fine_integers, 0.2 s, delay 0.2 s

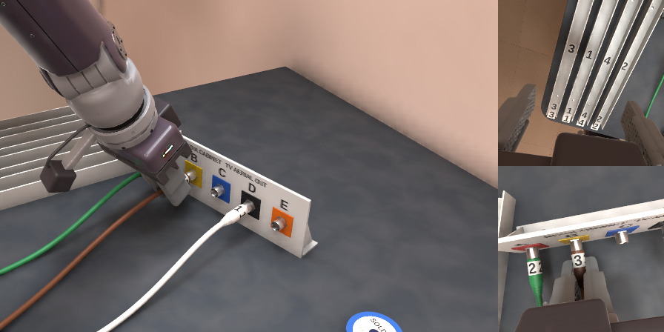R 593 25 33, 49 6 -87, 13 -99 0, 12. L 514 265 241, 0 0 -100, 0 -100 0, 94. Camera 238 -447 437, 61 59 -53, 73 -68 7
59343,2487,3275,-29989,-1944,-7945,1151,51439,26480,24134,31407,-15,-8,9400

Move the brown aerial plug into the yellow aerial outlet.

59414,2506,3226,-29926,-1922,-8086,0,51719,26494,24008,31414,-15,-16,9400
